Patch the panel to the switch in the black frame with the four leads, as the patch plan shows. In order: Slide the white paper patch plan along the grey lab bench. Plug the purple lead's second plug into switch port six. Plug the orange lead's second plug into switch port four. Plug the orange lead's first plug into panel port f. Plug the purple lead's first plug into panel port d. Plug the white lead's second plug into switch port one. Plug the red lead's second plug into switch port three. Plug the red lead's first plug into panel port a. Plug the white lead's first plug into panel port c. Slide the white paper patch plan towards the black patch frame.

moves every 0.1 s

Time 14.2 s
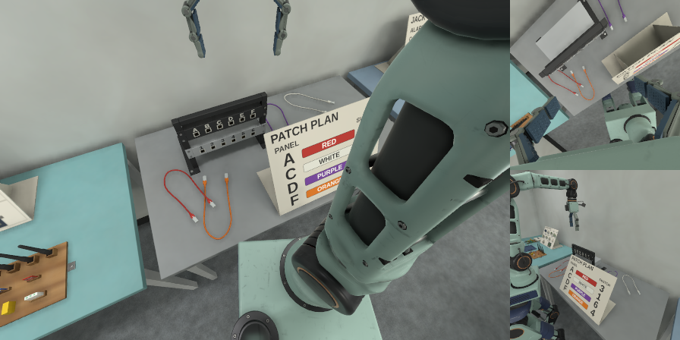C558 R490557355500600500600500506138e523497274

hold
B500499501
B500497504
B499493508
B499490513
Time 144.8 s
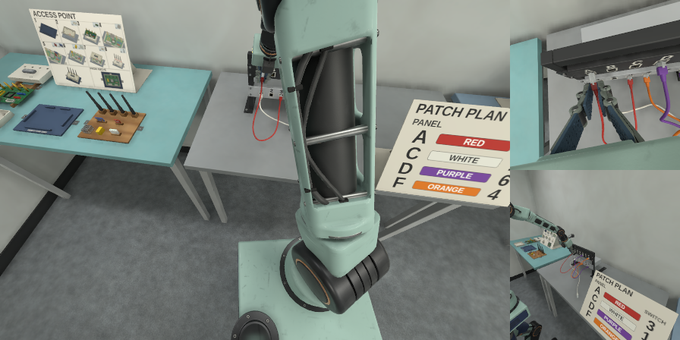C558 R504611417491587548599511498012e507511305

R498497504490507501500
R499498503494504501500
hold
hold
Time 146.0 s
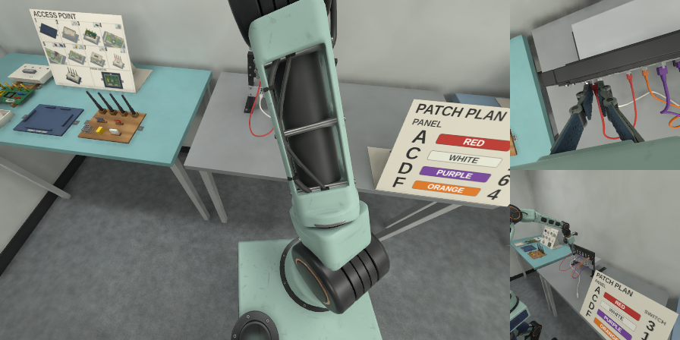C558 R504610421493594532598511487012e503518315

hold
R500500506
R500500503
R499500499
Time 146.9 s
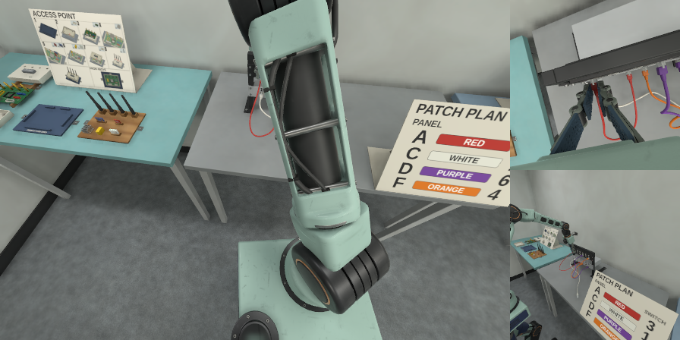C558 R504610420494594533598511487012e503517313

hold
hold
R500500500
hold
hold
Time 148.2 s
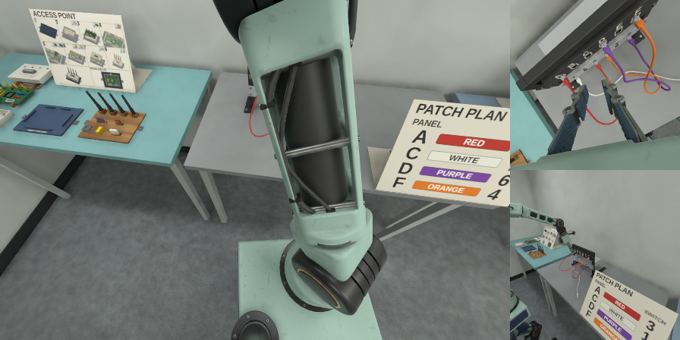C558 R517602404510594532582510444030e501510300

R544514461498544498500
R543523462498543497500
R543529464497542497500
R542533463497541498500
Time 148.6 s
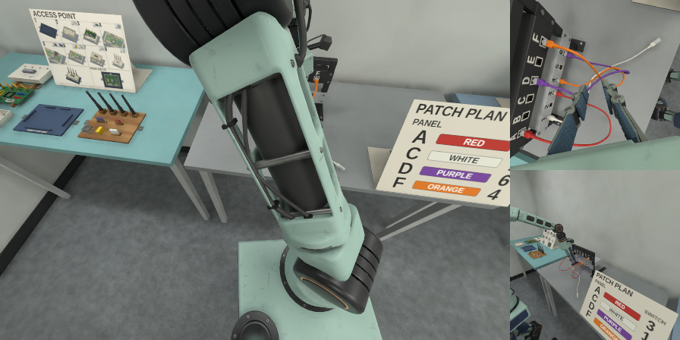C558 R536612388529594516533506406030e491513298

R542535464497541499500
R542535463497541499500
R541535463498541499500
R540535463498541499500
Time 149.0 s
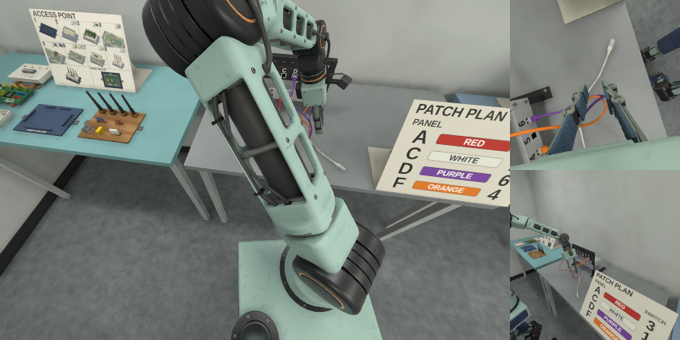C558 R554628371532594493472502404030e486524309

R539534464498538500500
R535532468498534501500
R528530473498526501500e512523530
R521528480499516500500
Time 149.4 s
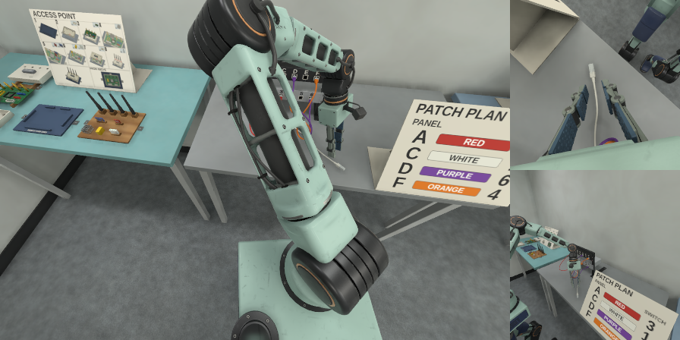C558 R568642358524594476432499427030e490535324

R512523487500508500500
R507517493
R503510497
hold
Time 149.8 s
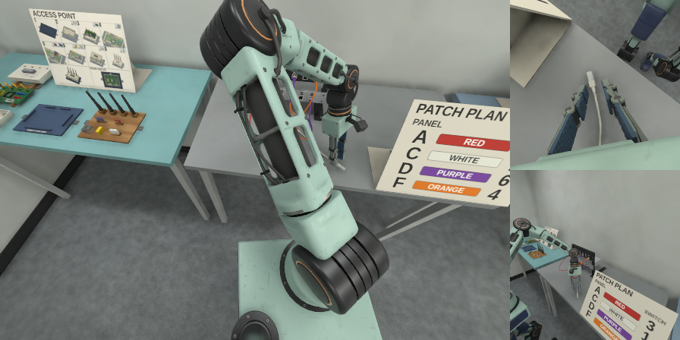C558 R571648356523594475429499430030e493538329

hold
hold
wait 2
R501502501
R501504501500501499500
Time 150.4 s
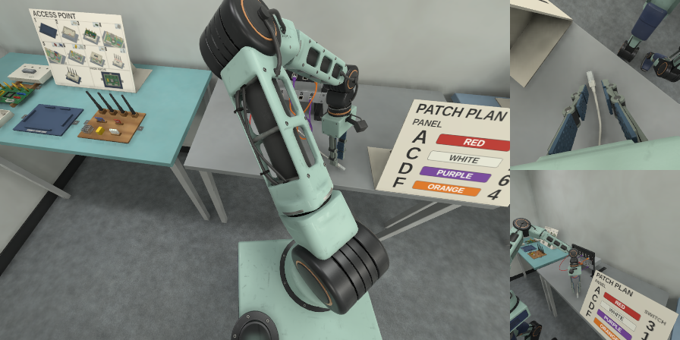C558 R571648356523594476429499430030e493538329

R501504501
R501504500
R502504500
R502504500500501500500
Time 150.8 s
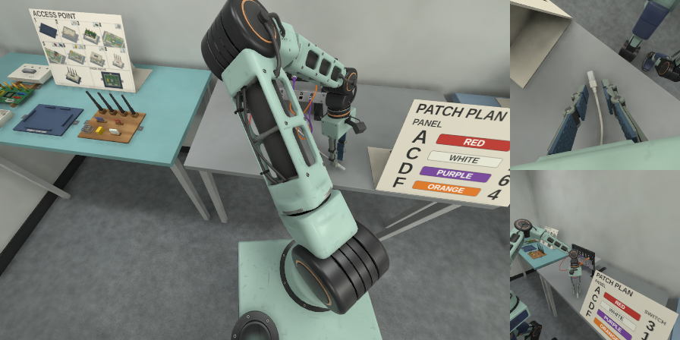C558 R571650356524594475428500430030e493540330

R502504501
R502504500
R502504500
R501504500
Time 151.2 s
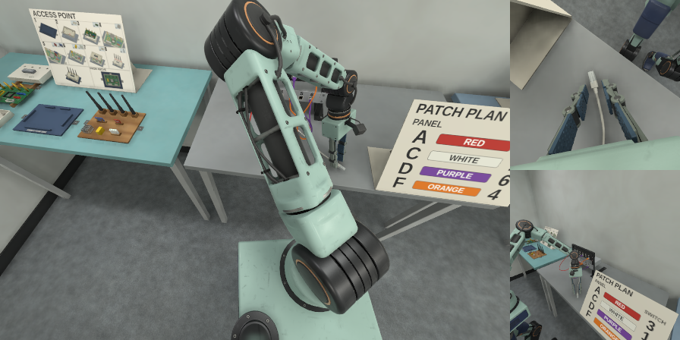C558 R572652356524594475428500431030e494541331

R502504500
R502504498
R502504497
R502503497
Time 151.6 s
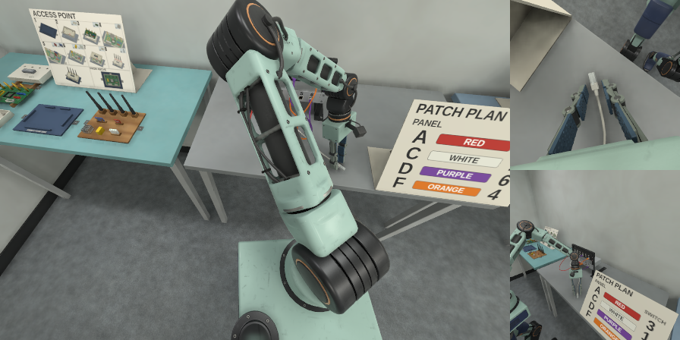C558 R573654356524594475428500431030e494542332

R500500500
R500500499
hold
hold
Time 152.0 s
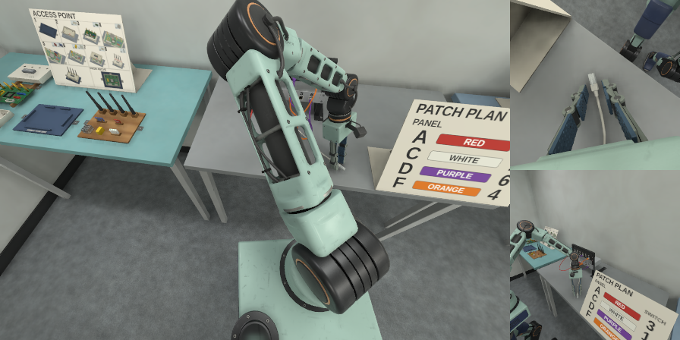C558 R573654355524594475428500431030e494541332

hold
hold
R501500500500500500470
R501500499
hold
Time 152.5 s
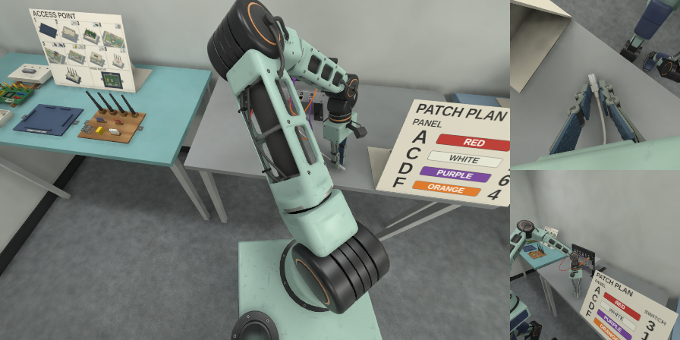C558 R573654355524594475428500431013e494541332

hold
hold
hold
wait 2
R498496499500499500500
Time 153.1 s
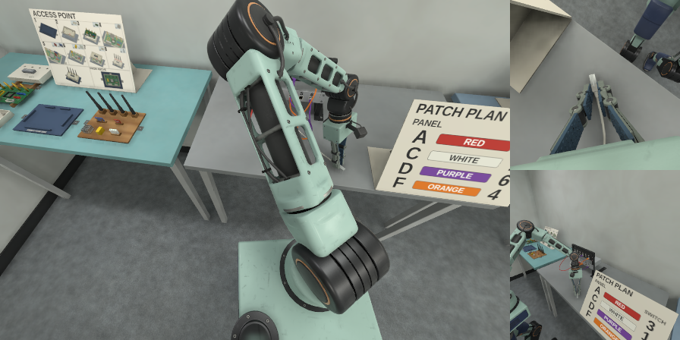C558 R573654355524594475428500431012e494541332

R494492499500496500500
R484485498500489500500
R472480498499482499500
R460478499499479499500
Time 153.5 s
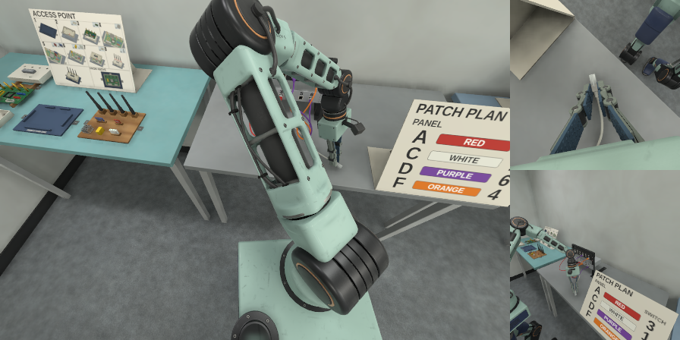C558 R566648354528594479439500420012e489535323

R451480501499478500500
R448480503500480500500
R447479505500482500500
R451475506499483500500
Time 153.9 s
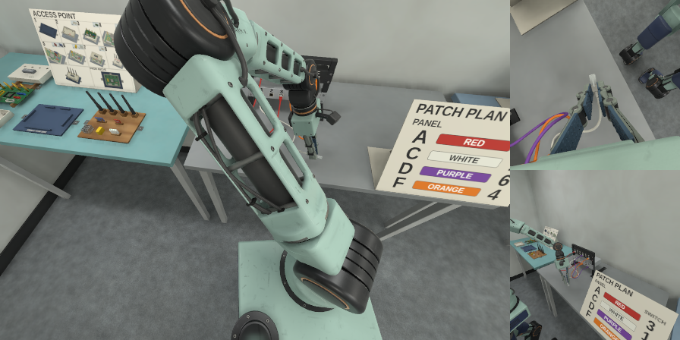C558 R544639355533594489466501406012e478526303

R455470508499484501500
R459463510499484501500
R463459513499484500500e500487469
R467458517500482500500e504487474
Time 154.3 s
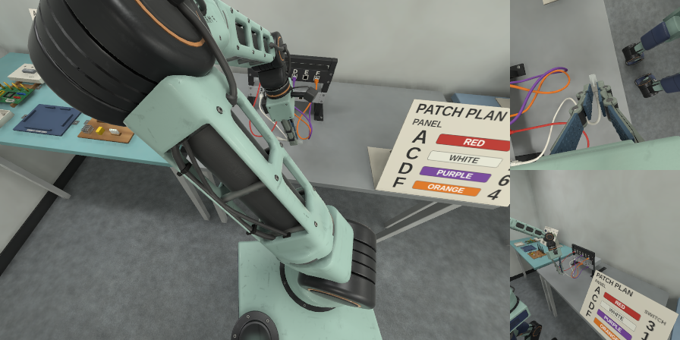C558 R526623359535594497491500400012e476519287

R470457520500479500500e510486479
R475457525499474500500
R480460531499468500500
R488466537500463500500
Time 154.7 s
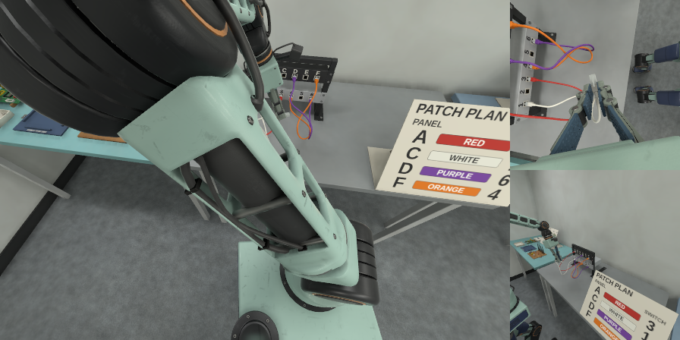C558 R515605370533594510530499405012e483512280

R495471541500459501500
R502478542500456501500
R508486541502456500500
R513495539505459501500
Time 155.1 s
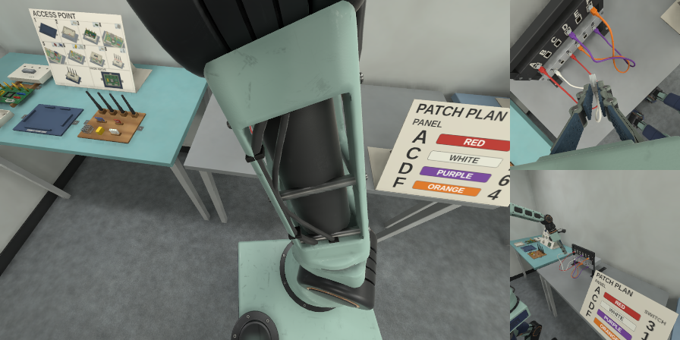C558 R515595387521594528581499441012e499505284

R515502537508461502500
R515509534510467504500
R514513530511473505500
R512518525510481504500
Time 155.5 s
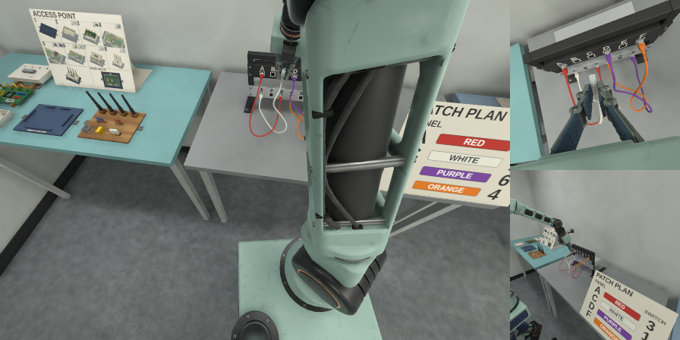C558 R521598402497589545599508489012e513503290

R509522520508488502500
R506525516506493501500
R505524513504497500500
R504518509503499500500e500506514
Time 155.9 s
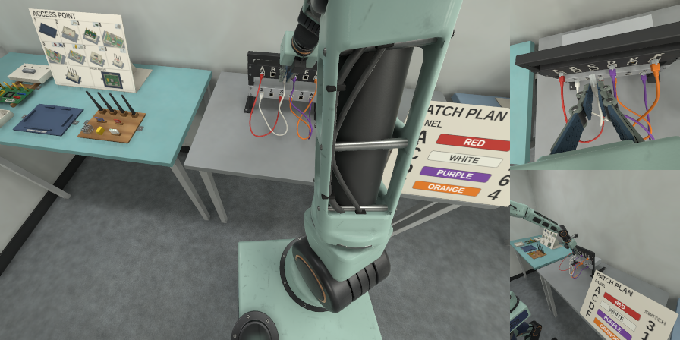C558 R524607410490585552599510503012e517505298

R502512505502499500500
R501506502
hold
R500500500
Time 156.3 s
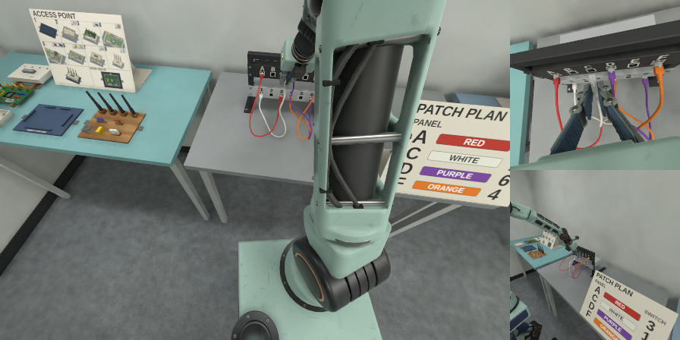C558 R524610412489584554599510504012e517506301

hold
hold
R499501501501500501500
R499502503
R499502504
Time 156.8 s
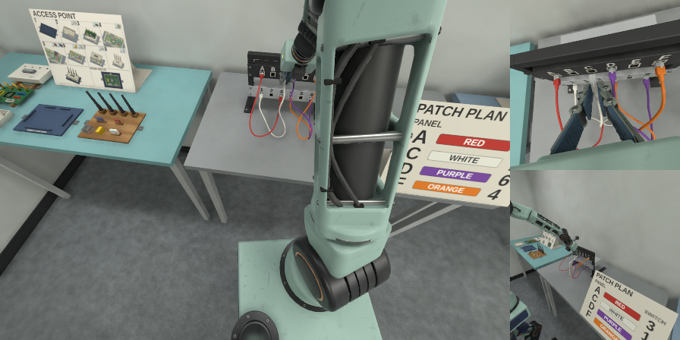C558 R524611413488583555599511504012e518506301

R498501504
R499502503
R500502503
R500502503
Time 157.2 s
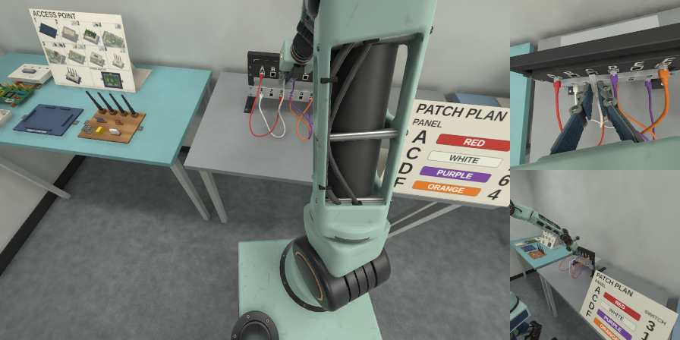C558 R524611414488583555599511504012e517507303

R500501503
R500501503
R500500499
hold
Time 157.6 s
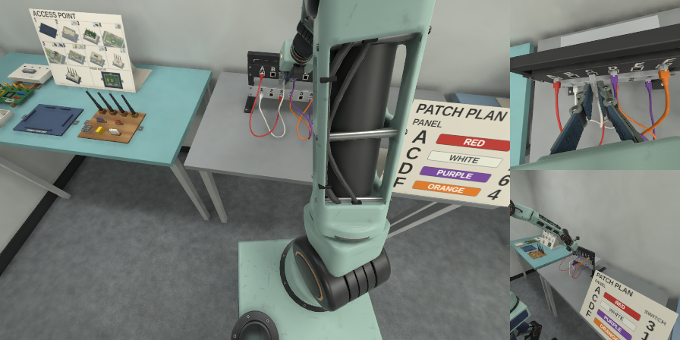C558 R524611414488583555599511504012e517507303

hold
hold
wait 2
R501500500
R502500501499500501500
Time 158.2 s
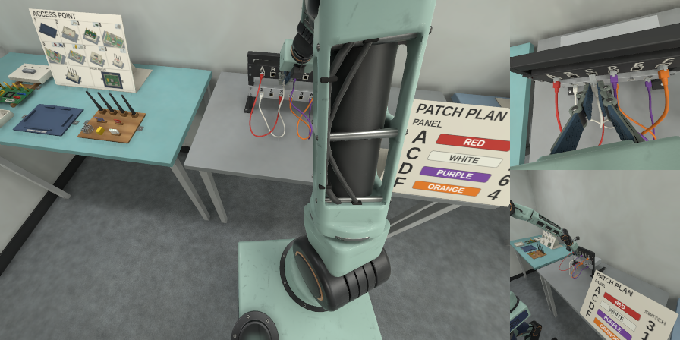C558 R524611414488583554599511504012e518507303

R501499502495502501500
R499498503491505501500
R497497504489507500500
R497497504490507500500
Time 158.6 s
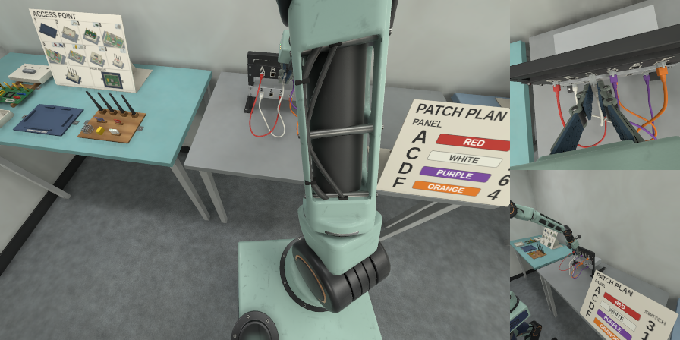C558 R524610415492590543599512495012e512510307

R498498503495505500500
hold
R500500503501500501500
hold
